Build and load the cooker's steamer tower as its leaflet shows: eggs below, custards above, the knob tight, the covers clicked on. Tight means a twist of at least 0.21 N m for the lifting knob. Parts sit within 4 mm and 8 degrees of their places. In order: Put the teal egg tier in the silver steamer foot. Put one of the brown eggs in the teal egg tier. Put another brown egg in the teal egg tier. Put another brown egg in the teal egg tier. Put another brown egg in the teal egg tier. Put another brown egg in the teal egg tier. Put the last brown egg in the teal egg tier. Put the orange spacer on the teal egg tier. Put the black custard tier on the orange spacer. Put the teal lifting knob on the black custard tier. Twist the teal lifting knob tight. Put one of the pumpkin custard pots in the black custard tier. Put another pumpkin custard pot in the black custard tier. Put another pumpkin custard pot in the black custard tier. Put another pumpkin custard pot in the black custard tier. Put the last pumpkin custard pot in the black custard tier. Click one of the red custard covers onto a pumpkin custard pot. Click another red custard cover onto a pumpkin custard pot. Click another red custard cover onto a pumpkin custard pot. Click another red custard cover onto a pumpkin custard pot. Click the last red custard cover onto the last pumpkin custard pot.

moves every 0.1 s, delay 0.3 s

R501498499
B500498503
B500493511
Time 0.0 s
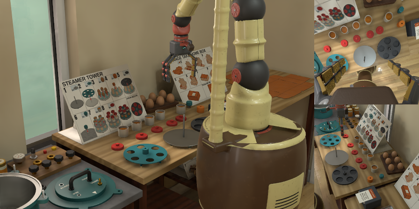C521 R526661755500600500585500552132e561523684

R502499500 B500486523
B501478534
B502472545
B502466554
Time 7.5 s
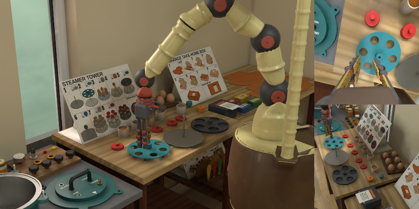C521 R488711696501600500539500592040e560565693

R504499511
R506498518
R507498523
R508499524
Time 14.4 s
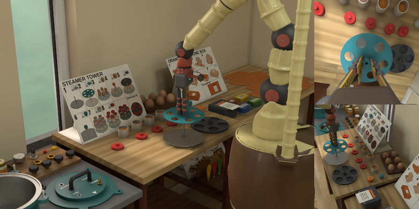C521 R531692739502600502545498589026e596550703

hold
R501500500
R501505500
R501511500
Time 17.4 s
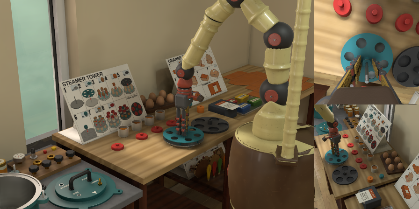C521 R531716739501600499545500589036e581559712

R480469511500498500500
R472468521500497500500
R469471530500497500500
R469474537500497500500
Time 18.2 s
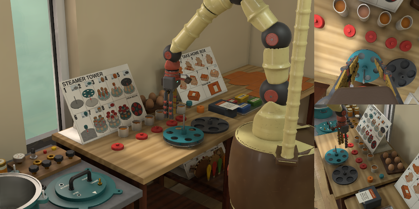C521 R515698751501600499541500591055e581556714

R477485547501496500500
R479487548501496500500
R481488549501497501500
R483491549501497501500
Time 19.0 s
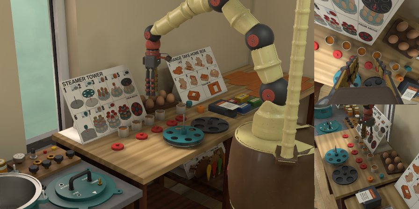C521 R493686795501600498531502595055e565570737

R498509548502497501500
R505517538502497501500
R508524526501497500500
R507530513
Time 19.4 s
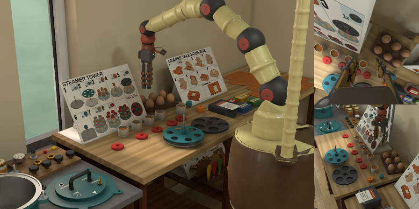C521 R488685815501600498527502596055e560580748

R503531503
R501525498
R501516497
R501506498501500501500
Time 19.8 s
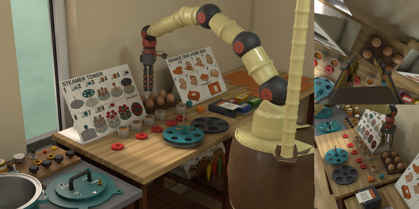C521 R490696828501600498523502597055e558590757

R501501499
R501498499
hold
hold
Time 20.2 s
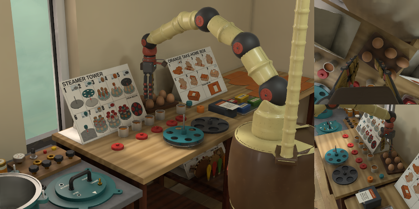C521 R490705828500600499523501597055e557592758

hold
R501497498
R501497497
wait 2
R500498499
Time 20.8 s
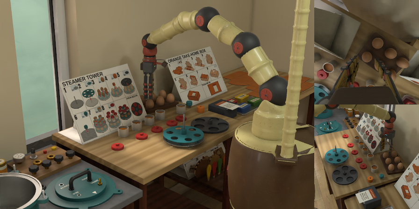C521 R490704828500600499523501597055e557592758

hold
R501501499
R501506499
R500513499
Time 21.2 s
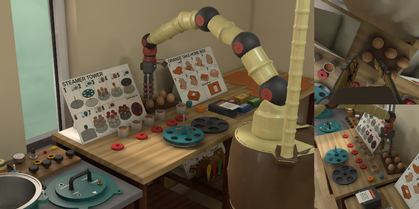C521 R490704828500600499523501597055e557592758

R500518500
R500519500
R501517499
R501514498
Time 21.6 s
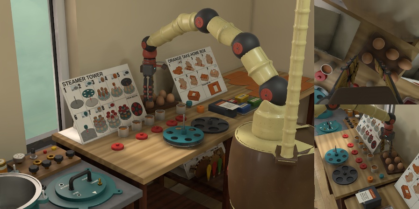C521 R489709828500600499523501597055e556594758

R501509498
R501503499
hold
R501498499
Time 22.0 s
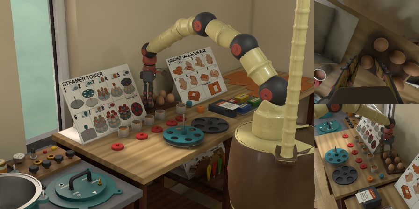C521 R489717828500600499523501597055e554598760

R501498498500499500482
hold
R500498499500500500500
hold
R501498499
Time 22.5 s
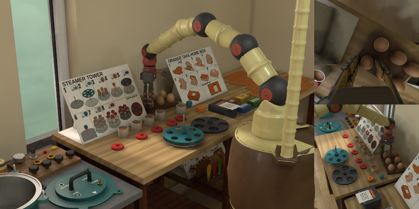C521 R489718828500600499523501597055e554599760

hold
hold
hold
R501499498500500500494
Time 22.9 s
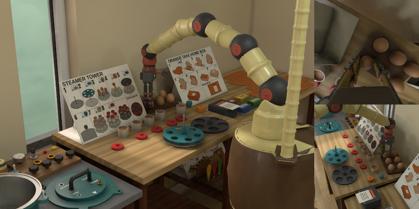C521 R489718828500600499523501597042e554599760

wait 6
R501496498
R501493498
R501490498
R501487498
R502486496
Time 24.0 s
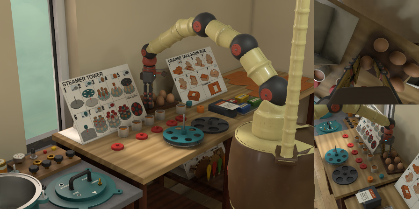C521 R489717828500600499523501597042e554599760

R504486492
R507486486
R508485480
R511483473
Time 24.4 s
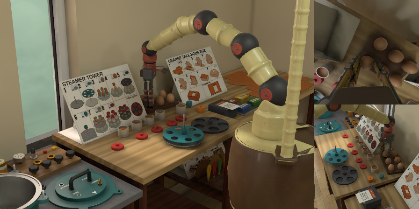C521 R490712826500600499523501597042e555595758

R514481467500501500500
R517478461
R519476455499501499500
R520475452
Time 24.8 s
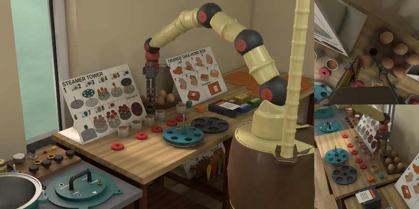C521 R495706816500600500524500597042e560584751

R521477451499501499500
R521478451499502499500
R521479450
R521480450
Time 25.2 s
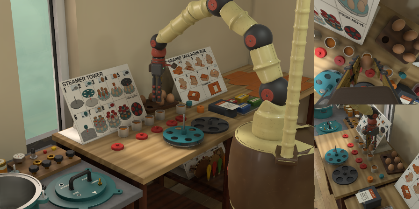C521 R502698799500600500525500597042e567572740

R521481450499501500500
R521482450
R521484448498501499500
R521486448498502499500
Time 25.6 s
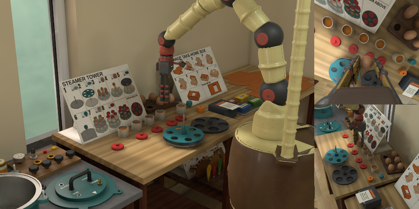C521 R513688775500600501527500596042e580558722

R522488448
R522492448499501500500
R522496448
R521504450499501499500
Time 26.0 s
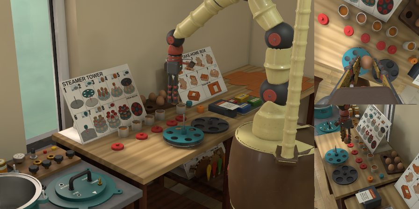C521 R521684756500600500529500596042e590552711

R519512454
R515523464498501500500
R511531474498501500500
R507537484499501500500e478506507
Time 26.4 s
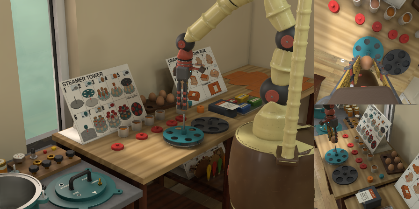C521 R531684734500600501530499595042e602548700

R504538491e473509510
R503534496e473511511
R502528499e477511510
R501519501500501501500e482509508
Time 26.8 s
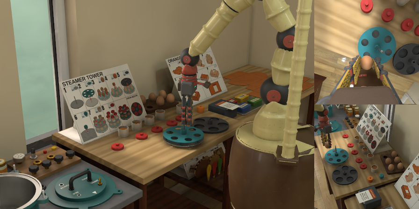C521 R535698724501600500531500595042e600550699

R502513501e487507506
R501505500e493504503
Re496502502
R501498500
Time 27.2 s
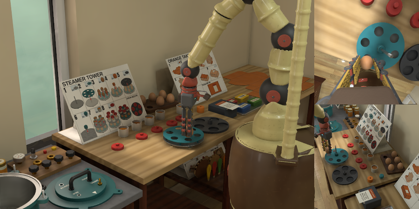C521 R535710723500600499532500595042e590554702

hold
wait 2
R501499502
hold
R501499502
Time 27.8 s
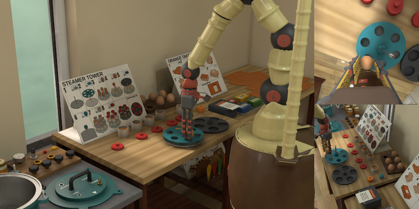C521 R535711723500600500532500595042e589554703

hold
hold
hold
R501499500
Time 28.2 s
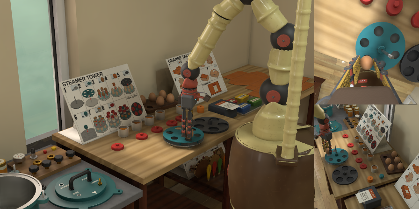C521 R535711724500600500532500595042e589554703

R501502501
R501504501
R501504501
R501503500
R502503500
R502503500
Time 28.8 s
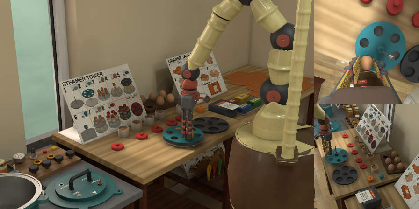C521 R535713724500600499532500595042e587555704

R501502500
R501501500500500500510
R501499500500500500508
R501499500
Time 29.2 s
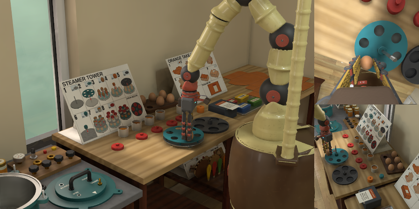C521 R535715724500600500532500595042e586556704

hold
hold
hold
hold
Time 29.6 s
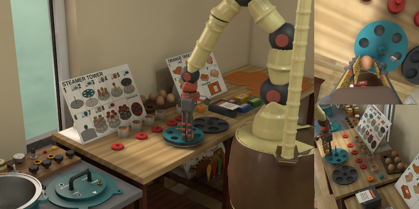C521 R535715724500600500532500595042e586556704

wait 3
R501491500
R502482501500500500505
R503469502
R505459506500499500500
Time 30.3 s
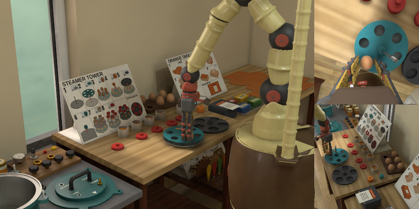C521 R535715724500600500532500595050e587556704

R508453515
R510454526
R508462539500499499500
R504472548
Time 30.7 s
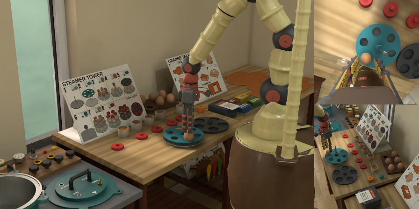C521 R536703725500600500531500595050e596551701

R500482554500499499500
R498488556
R496493557501499499500
R494496557
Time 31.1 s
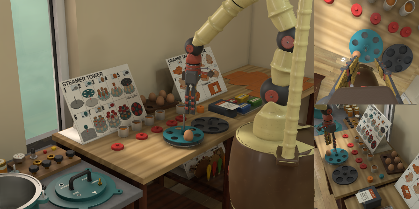C521 R539687740500600499530501595055e605548700

R492500557501499500500
R490502556501499500500
R489504555502499500500
R488505555502499500500
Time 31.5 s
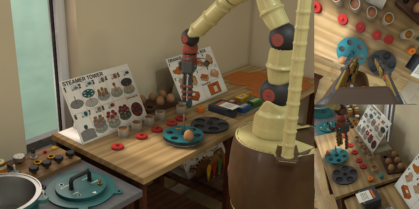C521 R536684764500600498529502596055e598550711

R486507554501499500500
R484509553501498500500
R483510552
R482511551
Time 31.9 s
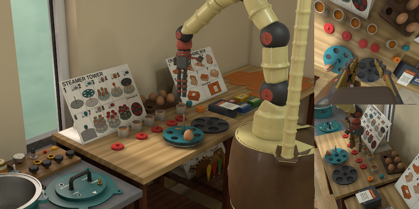C521 R531686788500600498527502596055e588556726

R480512550502499501500
R478513549
R476515547
R474517544502499500500
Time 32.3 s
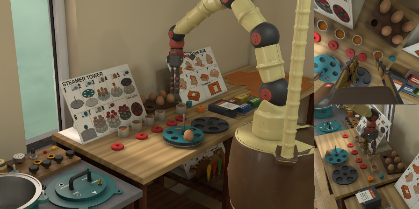C521 R523690811501600498526502597055e579566742

R475517535
R477516525501499501500
R483514514
R490511505
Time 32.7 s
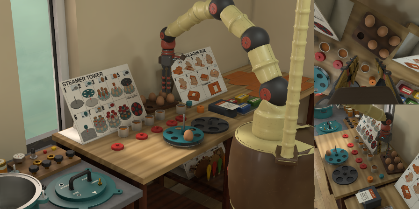C521 R512697831501600498524502597055e569581757

R496505500
R499500499
hold
hold
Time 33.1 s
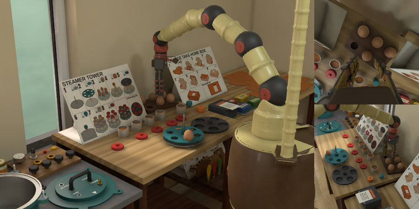C521 R504704839501600498523501597055e563592763

hold
hold
R501498497
R501498497
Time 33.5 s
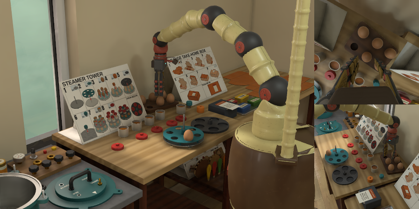C521 R504704839500600499523501597055e563592763

hold
hold
R500504499
R500510499
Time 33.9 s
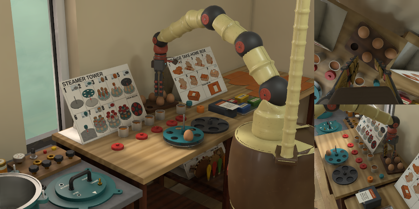C521 R503704838500600499523501597055e563592763

R501516499
R501518499
R501518498
R501516498
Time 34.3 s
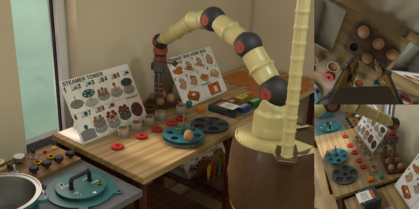C521 R503708838500600499523501597055e563593764

R501511499
R501506499
R500501499
hold
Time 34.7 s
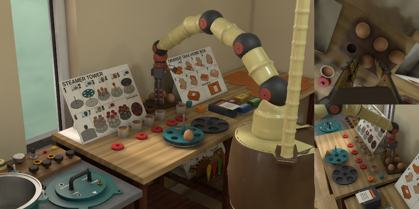C521 R503716838500600499523501597055e561597765

R501498499500500500482
hold
R501498499
hold
hold
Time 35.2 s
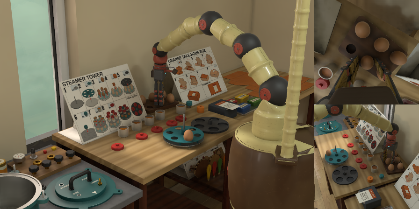C521 R503718838500600499523501597055e561598766

hold
hold
hold
R501498498500500500494
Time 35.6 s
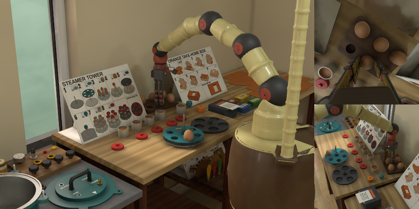C521 R503718839500600499523501597042e561598766

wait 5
R501496498
R501493498
R500490498
R500488499
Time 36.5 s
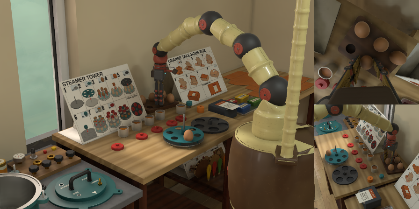C521 R503718839500600499523501597042e561598766

R502487498
R503486495
R505486489500499500500
R507488481500498500500
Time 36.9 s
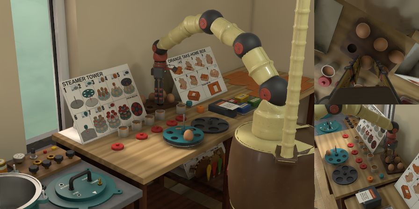C521 R503714838500600499523501597042e561597765

R510490473500496500500
R513492467500494500500
R516493460500492500500
R519495454500491500500
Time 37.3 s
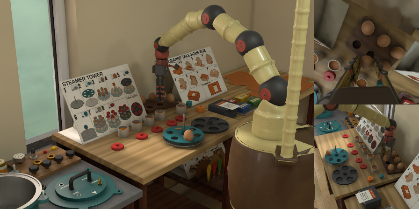C521 R506710833500600499521501598042e564591762

R520495450499490500500
R520496449499489499500
R520497449499489499500
R521498448499490499500
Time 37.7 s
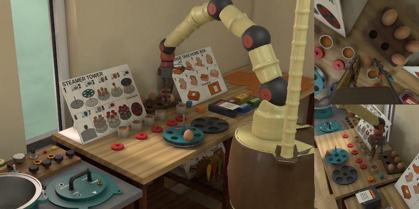C521 R514708812499600500507500600042e570576748

R521498448499490500500
R521498448499489500500
R520499448499489500500
R520500449499490499500
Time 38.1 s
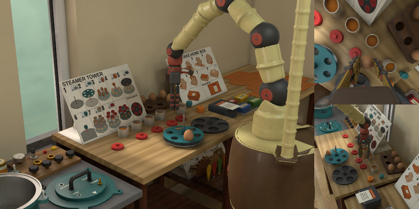C521 R522707793500600500493500600042e575568738

R520500449499490499500
R520500449499489500500
R520501449499489500500
R520501450499490500500
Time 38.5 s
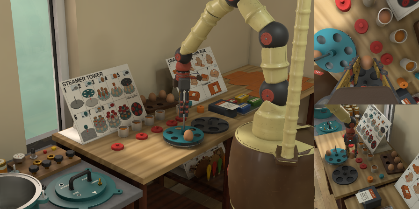C521 R531708771500600500477500597042e582561726

R518501455499491500500
R516501462499492500500
R513502469499494499500e504495489
R510502475499497500500
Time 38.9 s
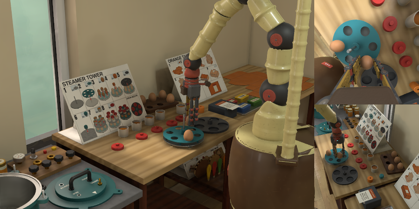C521 R541709748500600500461500592042e591555712

R507502482499499500500
R505503489
R503501495
hold
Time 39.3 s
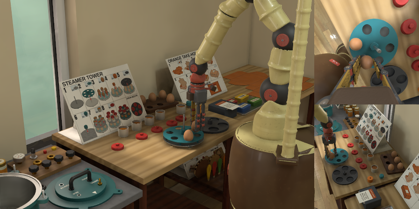C521 R545710737500600500455500589042e594553707

R501499500
hold
hold
R501498500
